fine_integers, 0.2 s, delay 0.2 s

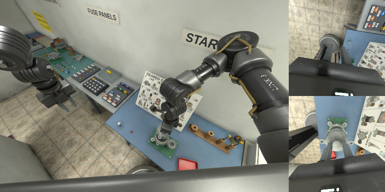R 345 -128 215, 0 1 -100, 93 -38 0, 32. L 420 320 356, 0 0 -100, 72 -69 0, 26. Base. Camera 126 -5 776, 62 -4 -78, -6 -100 0
34468,-12823,21523,-26056,-17481,-129,3224,42025,31978,35584,28900,12289,11,2562,0,0,0

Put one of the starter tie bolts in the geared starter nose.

34668,-16312,23774,-25374,-18456,-129,3224,42020,31995,35586,28897,12289,14,2562,4,0,-4
